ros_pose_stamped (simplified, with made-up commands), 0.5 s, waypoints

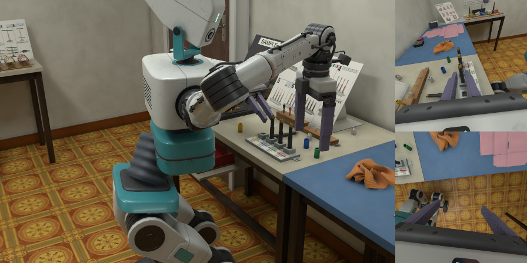R 306 -404 243, 0 0 -100, 0 -100 0, 128. L 392 87 103, 22 -83 -51, -97 -25 0, 24. Base. Camera -241 -1393 718, 22 90 -39, 97 -24 -2
right_pose: {position: {x: 0.3057, y: -0.4044, z: 0.2426}, orientation: {x: -1.000, y: 0.000, z: 0.000, w: 0.000}}
right_gripper: {position: 0.1280}
left_pose: {position: {x: 0.3923, y: 0.0871, z: 0.1028}, orientation: {x: 0.686, y: -0.533, z: 0.393, w: 0.302}}
left_gripper: {position: 0.0240}
base: {forward: 0.0000, left: 0.0000, turn_left: 0.000}

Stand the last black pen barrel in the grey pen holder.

right_pose: {position: {x: 0.3058, y: -0.4045, z: 0.2424}, orientation: {x: -1.000, y: 0.000, z: 0.000, w: 0.000}}
left_pose: {position: {x: 0.4329, y: 0.1110, z: 0.1161}, orientation: {x: 0.836, y: -0.425, z: 0.309, w: 0.159}}
left_gripper: {position: 0.0330}
